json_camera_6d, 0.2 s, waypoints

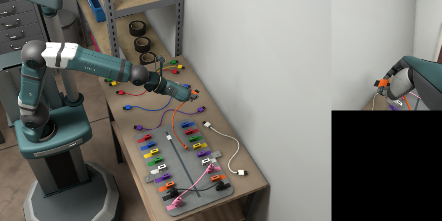R 103 -66 1450, 57 4 82, 66 57 -49, 11, tips 15 29 124, 15 64 125, 6 45 62. Base. Camera 1434, 0 -65 -76
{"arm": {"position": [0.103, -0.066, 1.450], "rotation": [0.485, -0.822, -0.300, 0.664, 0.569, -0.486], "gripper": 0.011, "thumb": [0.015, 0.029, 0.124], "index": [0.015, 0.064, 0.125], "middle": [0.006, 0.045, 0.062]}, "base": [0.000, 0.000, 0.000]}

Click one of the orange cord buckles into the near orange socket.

{"arm": {"position": [0.063, -0.038, 1.441], "rotation": [0.517, -0.805, -0.293, 0.636, 0.590, -0.498], "gripper": 0.000, "thumb": [0.017, 0.043, 0.120], "index": [0.017, 0.051, 0.121], "middle": [0.006, 0.045, 0.062]}, "base": [0.000, 0.000, 0.000]}
